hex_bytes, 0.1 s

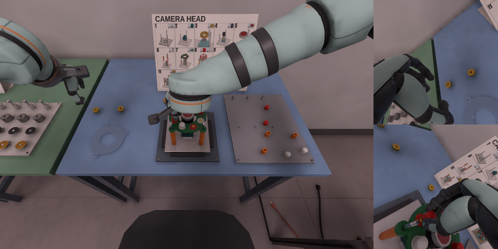R -38 372 299, 0 100 0, -33 0 94, 11, tips 13 27 105, 20 50 105, 6 52 105. L -284 306 315, 1 100 0, 35 0 -94, 25, tips 13 -13 91, 13 -66 91, 5 -36 63. Base. Head 0 48. Camera 508, 0 82 58, 100 0 0

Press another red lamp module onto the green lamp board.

80D7F981D8037D2800FFF800800800800800800800800800800800800800800800AFA800800800800800800800800800800800800800800
